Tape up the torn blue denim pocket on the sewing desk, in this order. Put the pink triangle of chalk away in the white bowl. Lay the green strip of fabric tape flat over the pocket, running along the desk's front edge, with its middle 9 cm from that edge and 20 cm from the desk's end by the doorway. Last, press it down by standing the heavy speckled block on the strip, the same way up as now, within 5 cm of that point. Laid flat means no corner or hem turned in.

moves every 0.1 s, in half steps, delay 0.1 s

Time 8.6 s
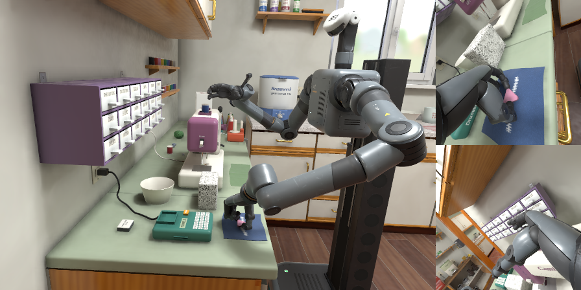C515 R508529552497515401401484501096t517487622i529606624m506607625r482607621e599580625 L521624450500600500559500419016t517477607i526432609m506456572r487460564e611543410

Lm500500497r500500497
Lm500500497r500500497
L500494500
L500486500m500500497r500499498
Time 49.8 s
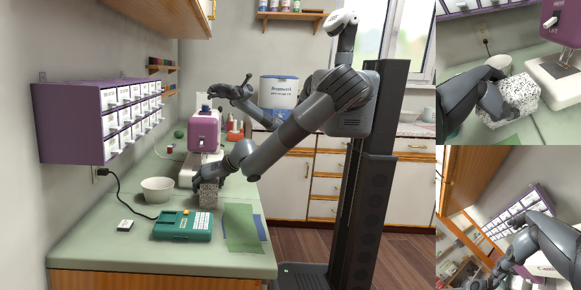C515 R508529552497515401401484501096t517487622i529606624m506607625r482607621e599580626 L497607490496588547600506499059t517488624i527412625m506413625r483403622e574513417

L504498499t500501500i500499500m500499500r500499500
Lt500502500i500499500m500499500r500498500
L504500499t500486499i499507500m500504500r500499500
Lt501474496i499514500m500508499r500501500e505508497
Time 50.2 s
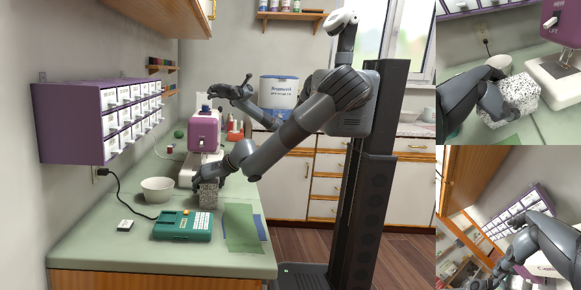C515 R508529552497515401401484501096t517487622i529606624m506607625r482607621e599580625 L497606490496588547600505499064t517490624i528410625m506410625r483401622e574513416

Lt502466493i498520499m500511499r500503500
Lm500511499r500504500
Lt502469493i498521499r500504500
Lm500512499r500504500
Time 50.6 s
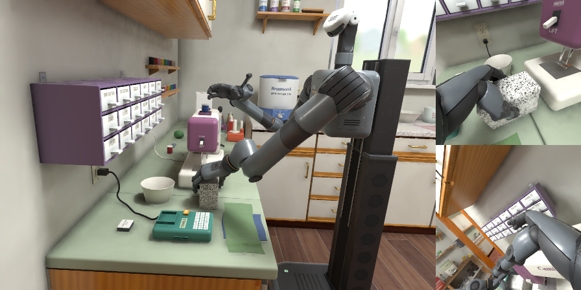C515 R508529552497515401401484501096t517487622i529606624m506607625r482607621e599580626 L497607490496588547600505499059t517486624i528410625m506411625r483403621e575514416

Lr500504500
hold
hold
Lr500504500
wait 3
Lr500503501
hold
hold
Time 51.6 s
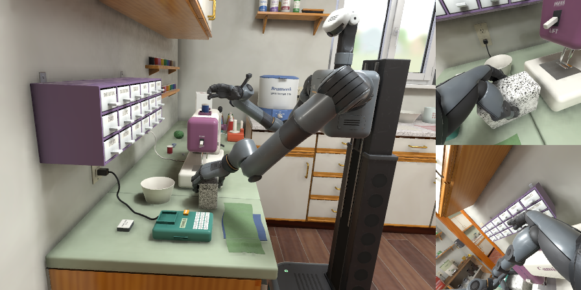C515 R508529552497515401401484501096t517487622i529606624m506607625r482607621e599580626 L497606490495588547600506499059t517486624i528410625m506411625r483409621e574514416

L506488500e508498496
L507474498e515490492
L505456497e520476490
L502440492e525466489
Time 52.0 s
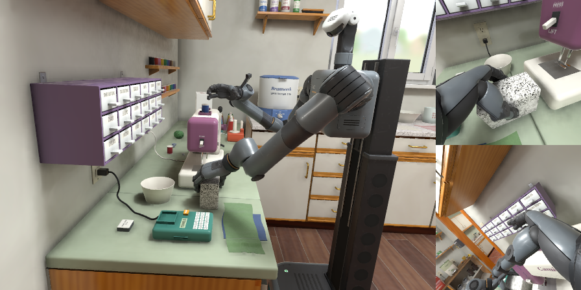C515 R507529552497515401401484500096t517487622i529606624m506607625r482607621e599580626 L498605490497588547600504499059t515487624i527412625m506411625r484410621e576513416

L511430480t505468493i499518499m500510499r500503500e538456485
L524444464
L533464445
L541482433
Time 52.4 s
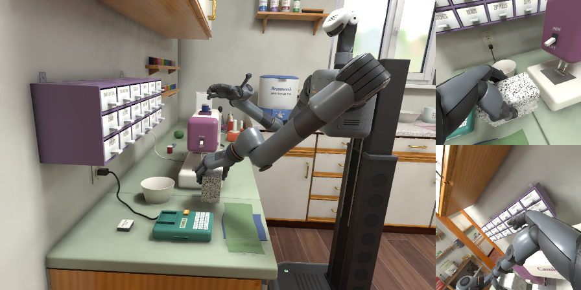C515 R508529552497515401401484501096t517487622i529606624m506607625r482607621e599580626 L501595484496588547600505499059t513487624i527412625m506411625r484410621e583507413

L536490442
L526490458
L519486473
L517486474
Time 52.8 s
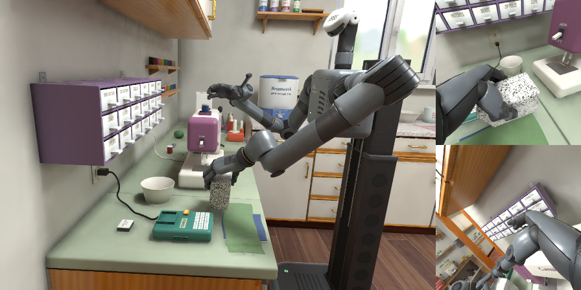C515 R508529552497515401401484500096t517487622i529606624m506607625r482607621e599580626 L508595472496588547600505499059t513487624i527412625m506411625r484410621e596507409

L518486472
L518484470
L516482471
L515484473499500502500
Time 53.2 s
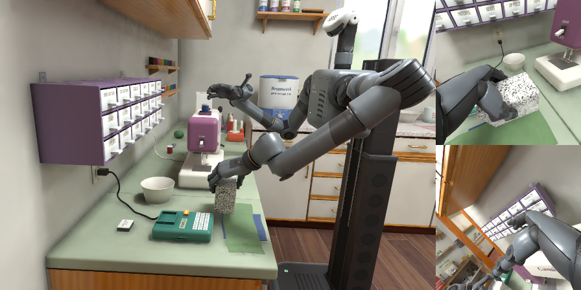C515 R508529552497515401401484501096t517487622i529606624m506607625r482607621e599580626 L513596465496588547600505499059t513487624i527412625m506411625r484410621e606509407

L512482477
L512482477
L516484471
L521484463
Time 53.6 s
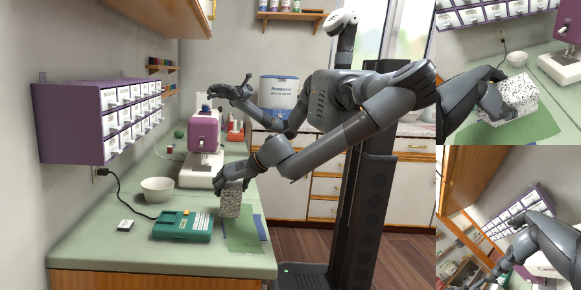C515 R508529552497515401401484500096t517487622i529606624m506607625r482607621e599580626 L516595460497588547600504499059t513487624i527412625m506411625r484410621e611509407

L523484457
L519494462
L514508471
L507516484
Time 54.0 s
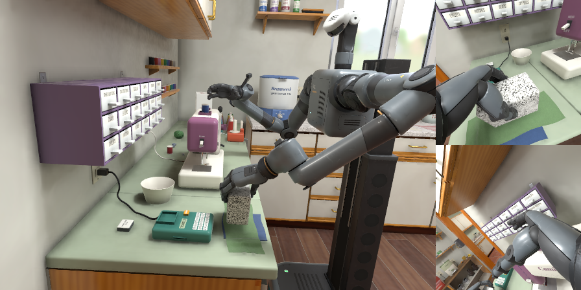C515 R508529552497515401401484500096t517487622i529606624m506607625r482607621e599580626 L521597451496588547600505500059t513487624i527412625m506411625r484410621e620511406

L502520492
L500512500
hold
L499490502
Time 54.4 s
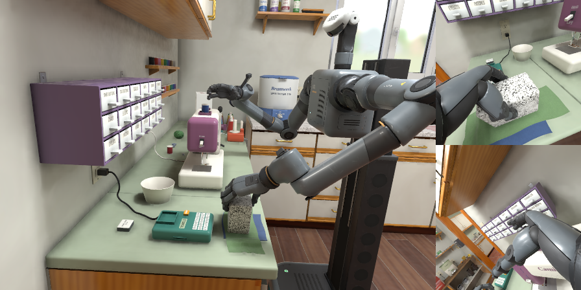C515 R508529552497515401401484501096t517487622i529606624m506607625r482607621e599580626 L522602449496588547600505499059t513487624i527412625m506411625r484410621e621516406

hold
hold
L500496500
L501506498
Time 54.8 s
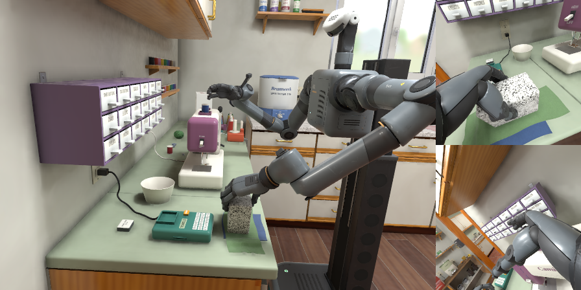C515 R508529552497515401401484501096t517487622i529606624m506607625r482607621e599580626 L522602450496588547600505499059t513487624i527412625m506411625r484410621e621516406

L503510499
L502506501
L502502501
hold
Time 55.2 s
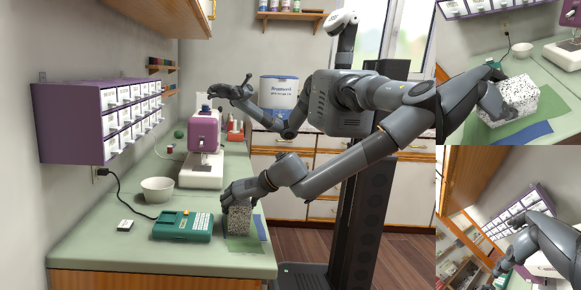C515 R508529552497515401401484501096t517487622i529606624m506607625r482607621e599580626 L521605450496588547600505499059t514487624i527412625m506411625r484410621e620519406

hold
hold
Lt504470493i499517499m500510498r500503500
L503510503t502485498i499508500m500505499r500502500
Lt500501500i500500501m500500501r500499500
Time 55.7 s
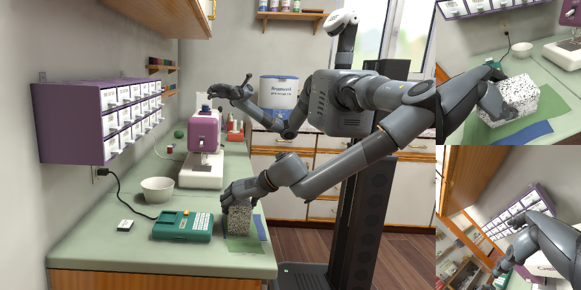C515 R508529552497515401401484501096t517487622i529606624m506607625r482607621e599580626 L521605450496589546600505499059t514487624i527411625m506411625r484410621e620519406

L504508501i500499500m500499500
Lt500501500i500499500m500498500r500498500
Lt500501500i500498500m500498500r500498500
Lt500502500i500497500m500496500r500497500
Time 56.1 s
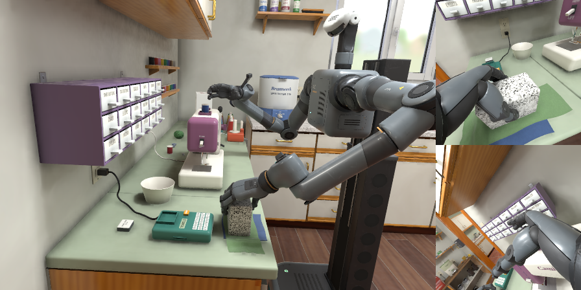C515 R508529552497515401401484501096t517487622i529606624m506607625r482607621e599580625 L521606450495588546600506499064t514490624i528409625m506409625r483408621e620520406

Lt501511500i501494500m500491500r499491500
Lt502516499i501491500m500488499r499487500
Lt502513499i501493500m500492499r499488499
Lt502506500m500498499r499491499
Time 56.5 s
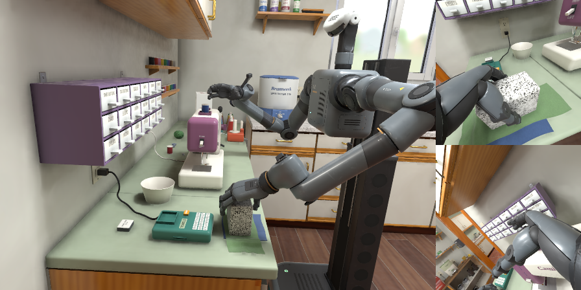C515 R508529552497515401401484501096t517487622i529606624m506607625r482607621e599580626 L522606450495588547600506499086t515502623i528400625m506399625r482396621e621520406

L501488496i500498500m500502500r500499500
L502472492m500504500r500504501
L501452490m500504500r501507501e512466502
L500436487i500501500r501506500e513458504
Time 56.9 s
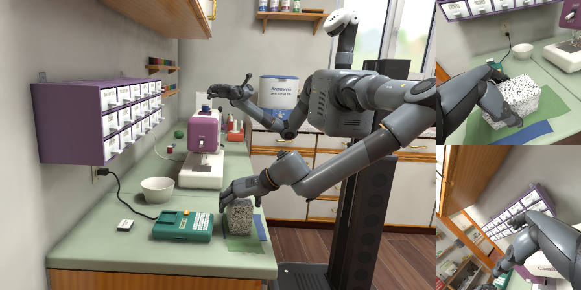C515 R508529552497515401401484501096t517487622i529606624m506607625r482607621e599580626 L522602449495588547600506499090t517505624i529398625m506400624r482394621e621518406

L506430483t500499500i500501500r501506500e523456506
L514430482i500501499r500505500e540468507
L527430475i500501499e558490509
L540430469i500499498e580514512
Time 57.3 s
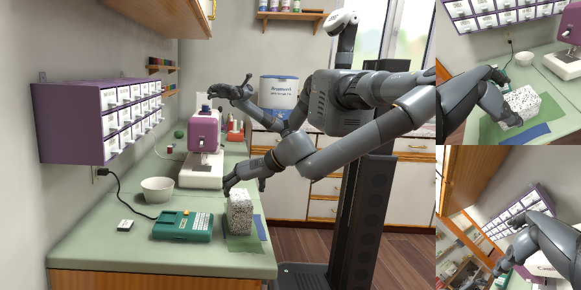C515 R508529552497515401401484501096t517487622i529606624m506607625r482607621e599580625 L524587445495588547600506499085t517504624i528403626m506402624r483402621e627509407

L543438466i500498498e577526515
L537452470e565532515
L523470482i500499499e539526511
L508488494e513508504
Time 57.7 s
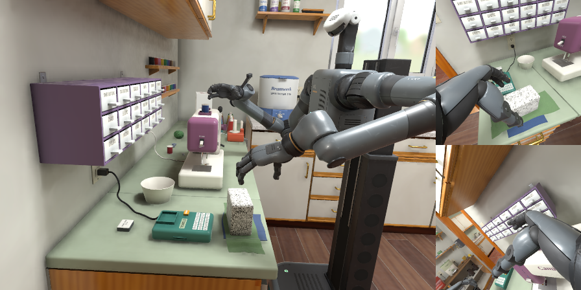C515 R508529552497515401401484500096t517487622i529606624m506607625r482607621e599580625 L533575438495589546600506500085t517504624i528403625m506402624r483402621e643513410

hold
hold
hold
hold
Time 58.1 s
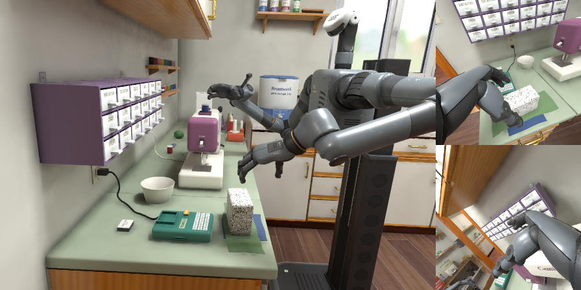C515 R508529552497515401401484501096t517487622i529606624m506607625r482607621e599580626 L533574438495588546600506499085t517504624i528403625m506402624r483402621e645514411

hold
hold
hold
hold
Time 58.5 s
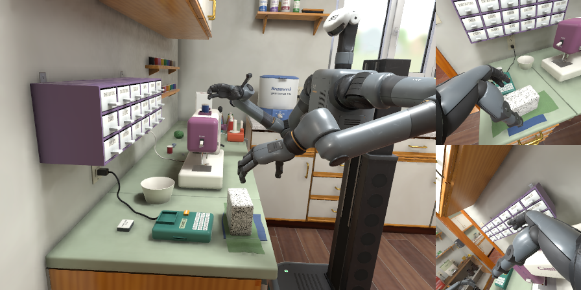C515 R508529552497515401401484501096t517487622i529606624m506607625r482607621e599580625 L533574438495588547600506499085t517504624i528403625m506402624r483402621e645514411

hold
hold
hold
hold
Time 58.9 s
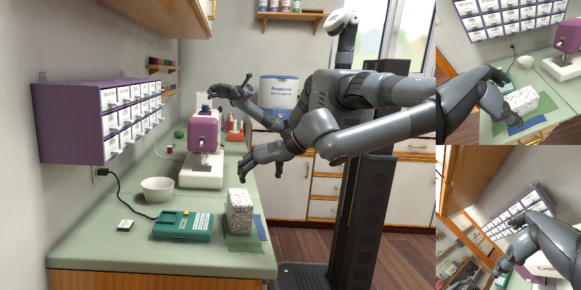C515 R508529552497515401401484501096t517487622i529606624m506607625r482607621e599580625 L533574438495588547600506499085t517504624i528403625m506402624r483402621e645514411

done
